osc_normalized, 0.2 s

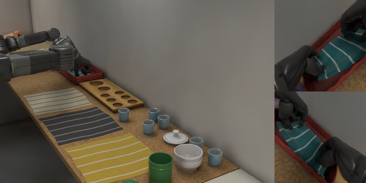R 689 48 21, 1 10 -99, 100 -5 0, 11, tips 14 27 124, 15 63 125, 6 44 74, -10 40 66, -21 39 60. L 751 190 20, -5 -9 -99, -86 51 0, 9, tips 16 -30 124, 15 -64 125, 6 -43 74, -10 -40 66, -21 -39 59. Base. Camera -380 -1375 602, 68 65 -35, 69 -72 0

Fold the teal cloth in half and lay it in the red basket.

[0.044, 0.011, -0.001, 0.000, 0.000, 0.000, 1.00, 0.006, 0.070, -0.019, 0.011, -0.050, -0.013, 0.002, 0.001, -0.023, 0.000, 0.001, -0.022, 0.005, 0.000, -0.022, 0.001, 0.020, -0.002, 0.000, 0.000, 0.000, 1.00, 0.003, -0.065, -0.016, 0.012, 0.072, -0.013, 0.001, -0.001, -0.018, 0.001, -0.005, -0.012, -0.003, -0.005, -0.013, 0.000, 0.000, 0.000]
